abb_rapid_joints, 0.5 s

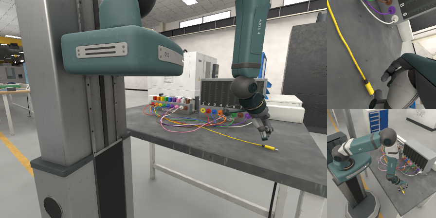R joints -39 60 120 -44 -38, 440 297 39, 39 -16 -91, 37 93 0, 12, tips 17 28 107, 17 66 108, 6 43 74. Torso joints 820. Base. Camera 261 -334 260, -34 92 -20, 94 35 0
MoveAbsJ [-39.0,60.4,120.2,-44.3,-37.9], vmax, fine, tool0;
g_MoveTo 11.5;
Set_thumb [17.2,28.0,106.5];
Set_index [17.5,66.0,107.5];
Set_middle [6.3,43.2,74.2];
Set_torso [820.0];
Set_base [0.0,0.0,0.0];

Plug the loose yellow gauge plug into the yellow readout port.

MoveAbsJ [-38.9,64.8,116.4,-44.9,-38.1], vmax, fine, tool0;
g_MoveTo 11.7;
Set_thumb [17.0,28.0,106.5];
Set_index [17.4,66.7,107.5];
Set_middle [6.3,43.6,74.0];
Set_base [0.1,0.0,0.0];
